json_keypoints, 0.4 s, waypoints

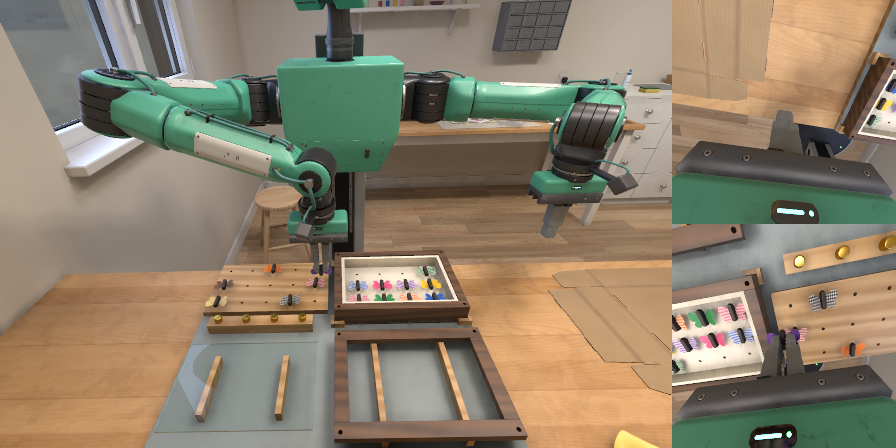R 507 -48 101, 0 0 -100, 1 -100 0, 7. L 488 413 164, 0 0 -100, 1 -100 0, 0. Base. Camera 1024 -3 528, -85 -2 -53, 0 100 -3
{"right": {"points": [506.8, -48.3, 221.5, 506.7, -34.9, 101.5, 506.9, -61.8, 101.5]}, "left": {"points": [487.8, 412.9, 283.7, 488.4, 402.7, 163.8, 488.2, 422.7, 163.7]}, "base": [0.0, 0.0, 0.000]}

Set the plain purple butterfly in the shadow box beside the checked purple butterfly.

{"right": {"points": [467.7, 96.0, 218.6, 467.6, 108.4, 98.7, 467.7, 84.1, 98.6]}, "left": {"points": [487.7, 412.7, 283.9, 488.4, 402.4, 163.9, 488.1, 422.6, 163.9]}, "base": [0.0, 0.2, 0.000]}
